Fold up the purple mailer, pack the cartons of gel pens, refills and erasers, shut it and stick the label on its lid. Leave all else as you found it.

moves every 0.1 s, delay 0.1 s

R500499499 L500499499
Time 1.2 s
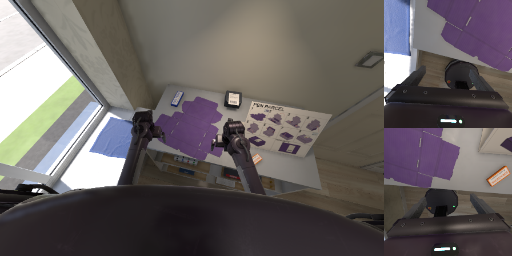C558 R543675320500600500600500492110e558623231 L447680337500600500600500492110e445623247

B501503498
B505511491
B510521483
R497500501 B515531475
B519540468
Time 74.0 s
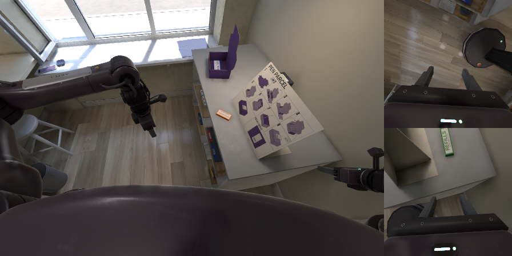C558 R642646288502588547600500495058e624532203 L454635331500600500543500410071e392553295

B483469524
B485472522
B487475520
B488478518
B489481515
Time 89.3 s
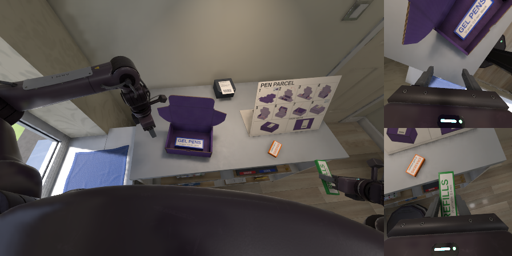C558 R642651280505588547600500490039e623530203 L455636330500600500543500410071e393553295

R499498499500500500497 B505508493
R500499499501500500497 B505508493
R499499499501500500497 B504508494
B504507494
R499498499500500500497 B504506495
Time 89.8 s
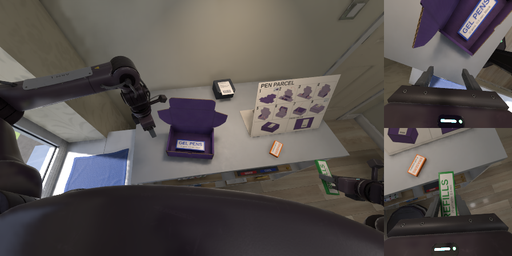C558 R642651280504588547600500490039e623530202 L455636330500600500543500410071e393553295

R499499499500500500497 B504506495
R499500499500500500497 B503506495
R499499499500500500497 B502505496
R499498499500500499497 B502504497
R499498499500500499497 B502503497
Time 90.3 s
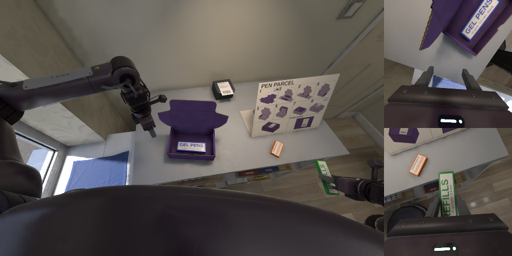C558 R642651280504588547600500490039e623530202 L455636330500600500543500410071e393553295

B502502498
B501502499
R500500499500500500497
R499499499500500500497
R499498499500500500497
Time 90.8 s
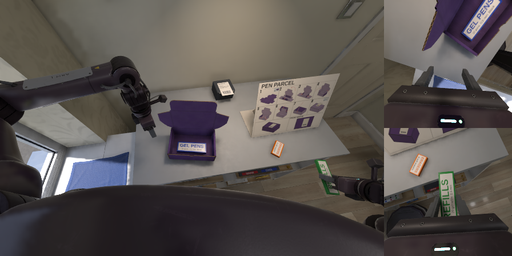C558 R643651280505588547600500490039e623530202 L455636330500600500543500410071e393553295

R499499499500500500497
R499499499500500500497
R499499499500500500497
R499499499500500500497
R499499499500500500497
R499499499501500500497
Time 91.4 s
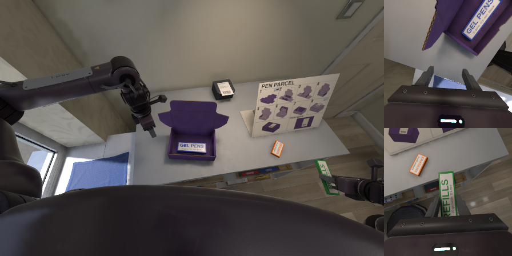C558 R642651280505588546600500490039e623530203 L455636330500600500543500410071e393553295

R499498499501500500497
hold
R499499499500500500497
R499500499500500500497
R499500499500500500497
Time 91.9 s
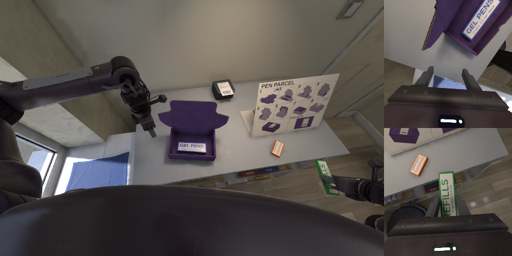C558 R643651280504588547600500490039e623530203 L455636330500600500543500410071e393553295

R499499499500500500497
R499499499500500500497
R499498499500500500497
R499498499500500500497
R499499499500500500497
R499499499500500499497
R499499499500500499497
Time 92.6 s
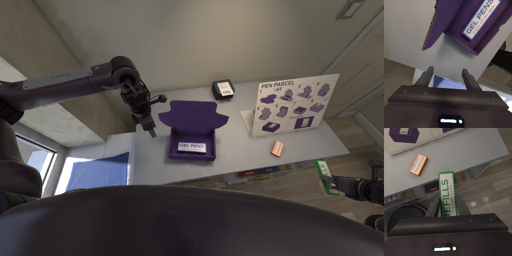C558 R643651280504588547600500490039e624530203 L455636330500600500543500410071e393553295

R499499499500500500500
hold
R499499499500500500497
R499499499500500500497
R499498500500500500497
R489498503500497500497
R464498510501488500497
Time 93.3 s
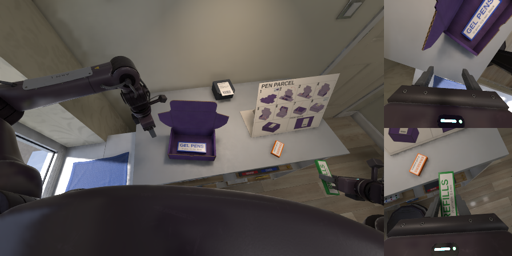C558 R642651281504589546600500491039e623530203 L455636330500600500543500410071e393553295

R443497517501481500500
R436496519500480500500
R435496518500479500500
R435496518500479500500
R436497518500480500500
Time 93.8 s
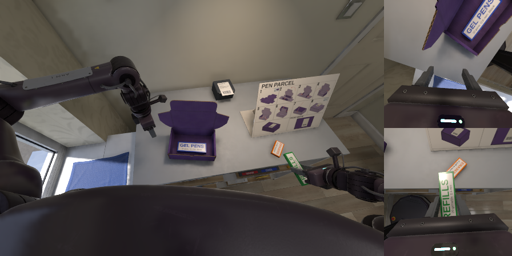C558 R611650290488588545596500526039e626532207 L455636330500600500543500410071e393553295

R436497518500479500500
R436496518500479501500
R436496518500479501500
R436497518501479500500
R436497517501480500500
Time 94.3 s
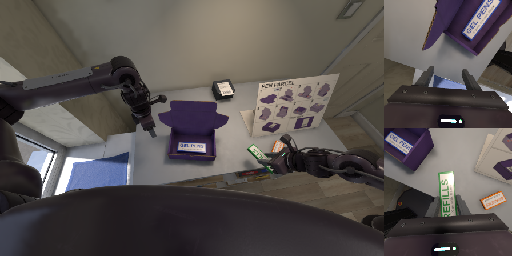C558 R575648301470588537578501562039e631543221 L455636330500600500543500410071e393553295

R436496517500480500500
R437496518500479500500e491537557
R437497518500479500500e484532562
R436497518500480500500e476529564
R435498517500480500500e468526564
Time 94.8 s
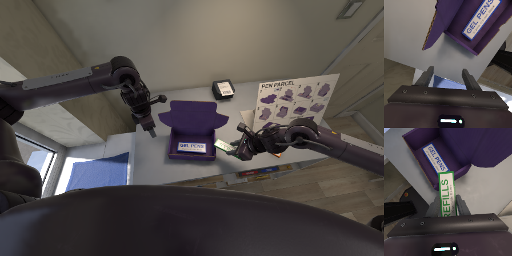C558 R540647311458588522547500588039e628563249 L455636330500600500543500410071e393553295

R435499517501479500500
R437501516501479500500
R438503516500480500500
R448504513500484500500
R471502506501491500500
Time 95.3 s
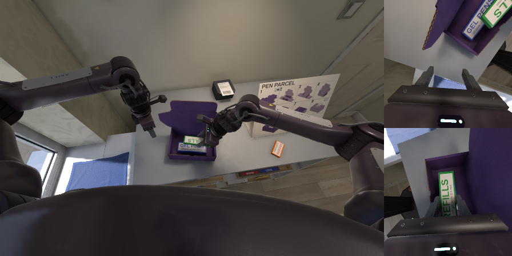C559 R506648321453588505510500599039e606575281 L455636330500600500543500410071e393553294

R492500501
hold
R502498498500500501497
R501499499500500501497
R500500500500500500497
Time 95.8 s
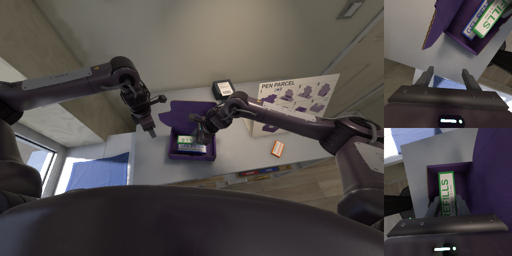C559 R501649323453588503505499600039e599576287 L455636330500600500543500410071e393553294

R500499499500500500497
R500499499500500500497
R501499499500500500497
R501499499500500500497
R501499499500500500497
R500499499500500500497
R500499499500500500497
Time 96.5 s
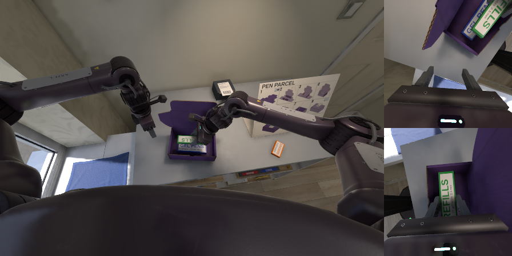C559 R501649323453588503505500600039e599576287 L455636330500600500543500410071e393553294

R501499499500500500497
R501499499500500500497
R502499498500500500497
R502499498500500500497
R502499499500500500497
R501499499500500500497
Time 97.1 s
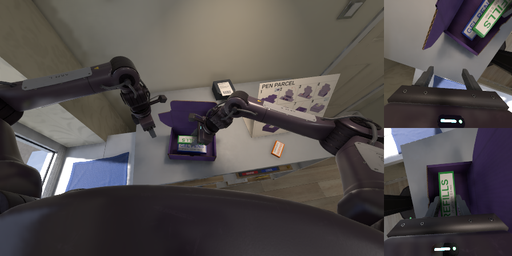C559 R502649322453588502505500600039e599576287 L455636330500600500543500410071e393553294

hold
R500500499501500500497
R500510499501500500497
R501527499e495508500
R501537499
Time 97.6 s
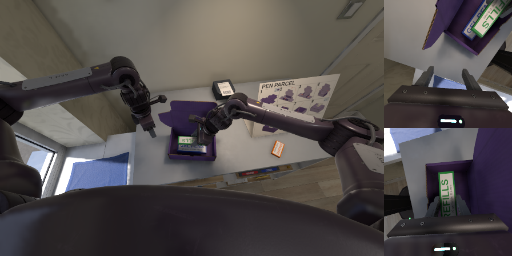C559 R502652323453588503505500600039e599577286 L455636330500600500543500410071e393553294

R501538499500500500500
R500529499
R500516499500500500517
R501506499
hold
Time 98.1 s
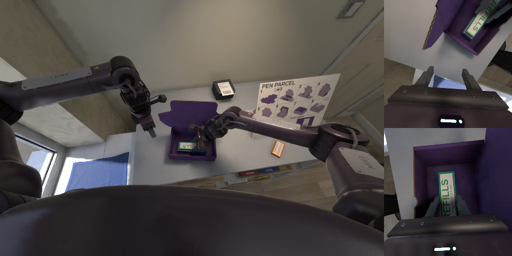C559 R502668323453588502505500600039e596583285 L455635330500600500543500410071e393553294

hold
hold
hold
hold
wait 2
R501495498
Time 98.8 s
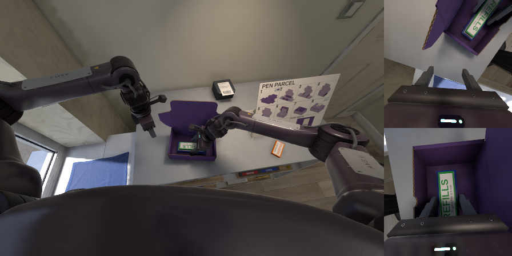C559 R502668323453588502505500600056e596583285 L455636330500600500543500410071e393553294

R504472496
R510450493501499500500
R527455481501496498500
R545472470502492496507e535476480
R558487474503487494500e536476475
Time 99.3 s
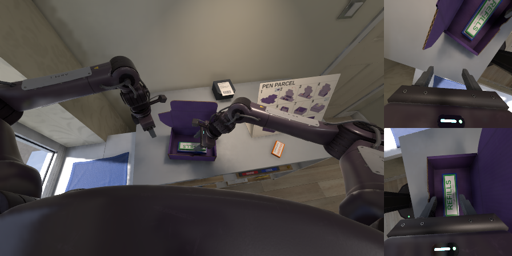C559 R508652318454589502502499600056e604576283 L455636330500600500543500410071e393553294

R564497483503484493500e530479474
R566503493503483493500e524481476
R567505501503483492500
R567506505503483492500
R566507506504483492500
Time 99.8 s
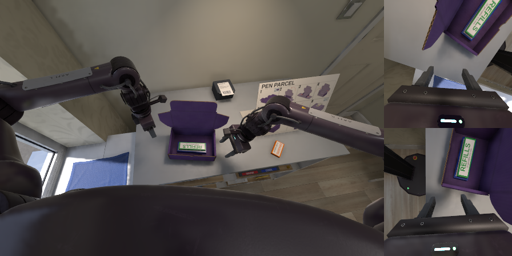C559 R542650312467594497473494596063e620565269 L455636330500600500543500410071e393553295

R565508506504483491500
R565508507504483491500
R566509508504482492500
R565509509504482492500
R565508509504483492500e503492496
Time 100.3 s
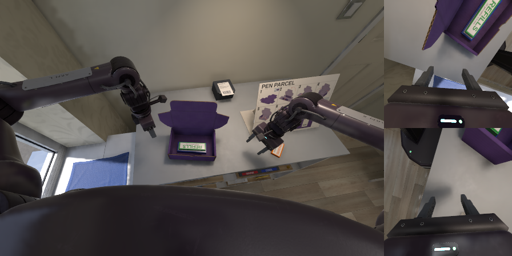C559 R579655316483598495442494582063e625560260 L455636330500600500543500410071e393553294

R565507508504483492500
R563506508504483492500
R557506507504485492500
R535504505503491495500
R513501501501496498500
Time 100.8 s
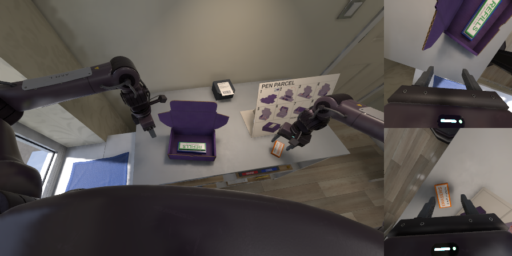C559 R614659321498600499419499559063e627557256 L455636330500600500543500410071e393553294

hold
R499499499501500499500
R499499499
R499499499
hold
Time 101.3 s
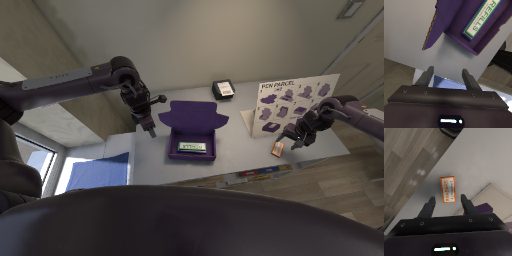C559 R618660321500600501417500556063e627557255 L455636330500600500543500410071e393553294

hold
R498499499
R497498500
R497498500
R498499499
hold
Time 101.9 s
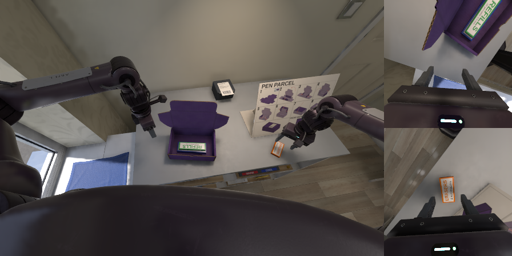C559 R617660322500600501417500556063e627557255 L455636330500600500543500410071e393553294

hold
R499512499500500500497
R499525499500500500497
R499530500
R499528500
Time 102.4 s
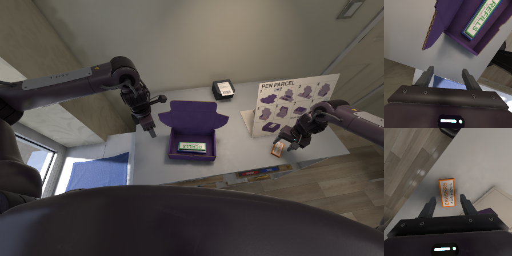C559 R617667321500600500417500556060e626559257 L455636330500600500543500410071e393553294

R499520499
R499511499500500500497
hold
R499500499500500500497
hold
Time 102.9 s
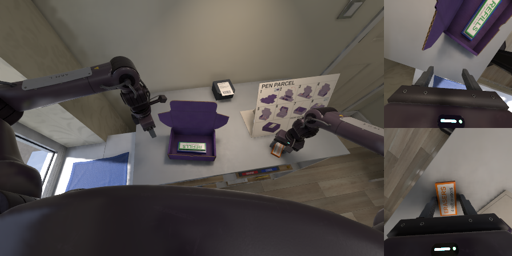C559 R617675321500600500417500556054e624563261 L455636330500600500543500410071e393553294

R499499499500500500497
hold
R500499499500500499497
hold
R499499499500500500497
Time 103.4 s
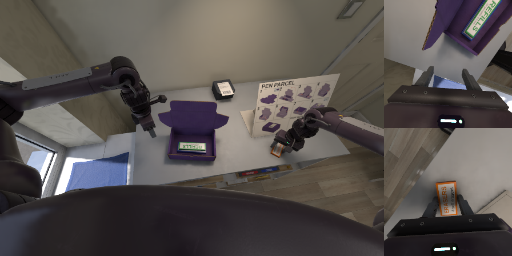C559 R617675322500600500417500556048e624563261 L455636330500600500543500410071e393553294

hold
R499499499500500500497
hold
R499499499501500500497
R499499499501500500497
R500499499500500500497
R500499499500500500497
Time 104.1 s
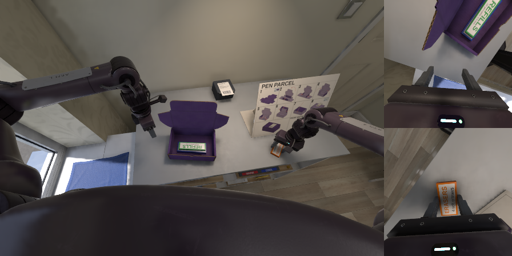C559 R617675322500600500417500556044e624563260 L455636330500600500543500410071e393553294

R499499499500500500497
R497495499500500500497
R490474498500500500497
R479454497500500500497
R463454495500504500497
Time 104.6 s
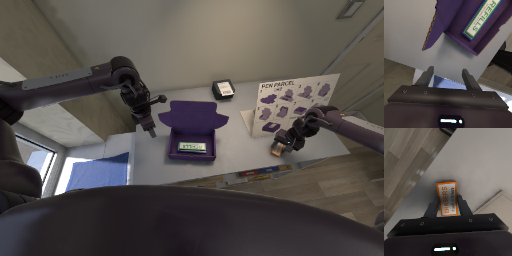C559 R615671321500600500417500556044e625561259 L455636330500600500543500410071e392553294

R449465494500508500497e499491506
R441475495500513500497
R437482496500518500497
R437487496499520500500
R437491495499520500500e482506533
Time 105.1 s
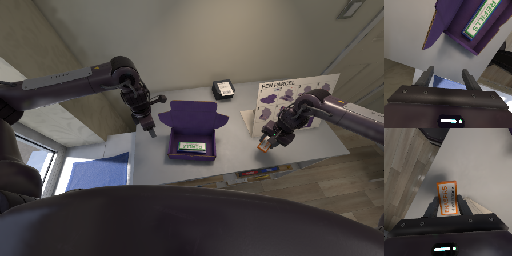C559 R588653319500600501430500571044e625557261 L455636330500600500543500410071e393553295

R435494494500520501500e477498538
R435494495500520500500e473490542
R436495495500520500497e466489544
R437497495500520500497e460489543
R437497497500520500497e453493541
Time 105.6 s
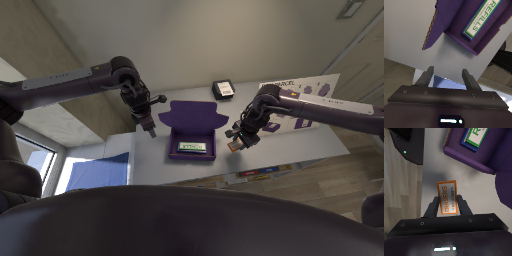C559 R552650317500600500461500592044e611556282 L455636330500600500543500410071e393553294

R437498499500520500497e448496537
R437499502500520501497e444498532
R437501506500518501497e443498526
R440502511500513501497e442502520
R446503513500508500497e447504513
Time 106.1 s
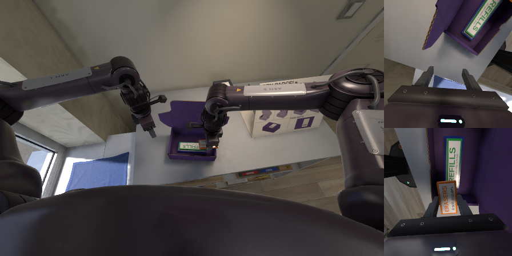C559 R517650318500600500498500600044e583553301 L455636330500600500543500410071e393553294

R467502508500503500497
R488500503501501501497
R499499500501500501497
R502499499500500501497
R501499499500500501497
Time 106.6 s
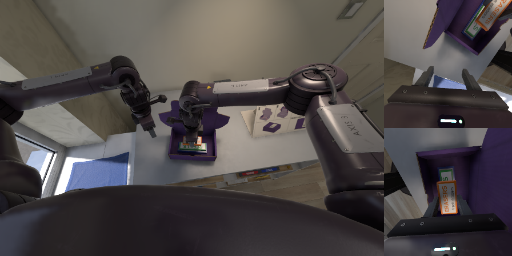C559 R502650323500600500505500600044e568554305 L455635330500600500543500410071e394553294

R501500499500500500497
R500500498500500500497
R501499498500500500497
R502506499501500500497
R502518499501500500497
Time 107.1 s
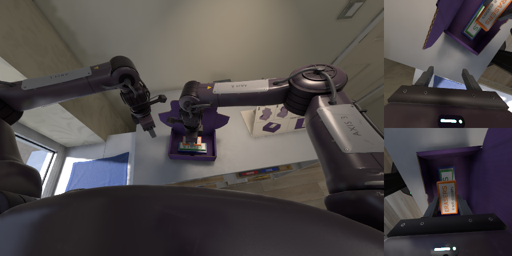C559 R501651322500600500505500600044e568554305 L455636330500600500543500410071e393553294

R501527499
R501529499
R501523499
R501513499
R501505499500499500517
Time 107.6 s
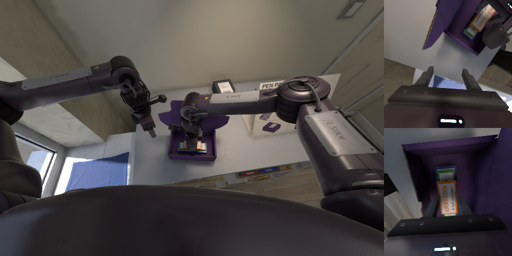C559 R502664322500600500505500600044e565561304 L455636330500600500543500410071e393553294

R501503499
hold
hold
hold
hold
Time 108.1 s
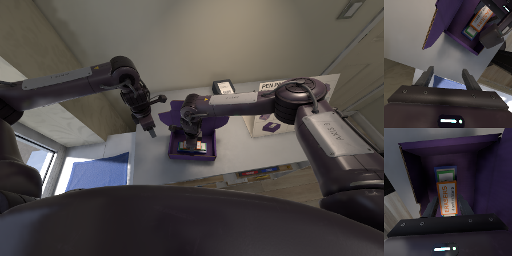C559 R501665323500600500504500600055e565562305 L455636330500600500543500410071e393553294

hold
hold
hold
hold
hold
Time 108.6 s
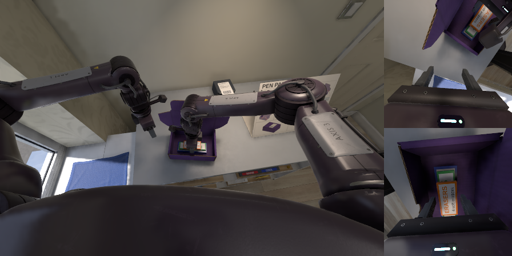C559 R502665323500600500504500600061e565562304 L455635330500600500543500410071e393553294

hold
R502500498
hold
hold
R501499499
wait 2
R503472497 L489495514e501488502
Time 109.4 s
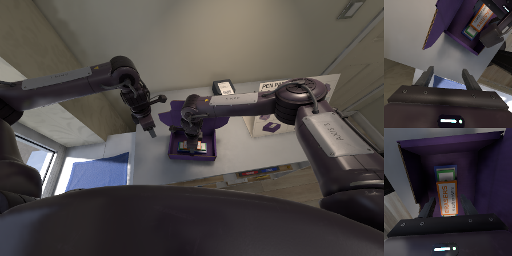C559 R502665323500600500504500600061e565562304 L455635330500600500543500410071e393553294

R507445494 L480491527e500477502
R517441486e524459500 L485492520e501484501
R528448479e529450495
R537449484e532447489
R541449492e535449482
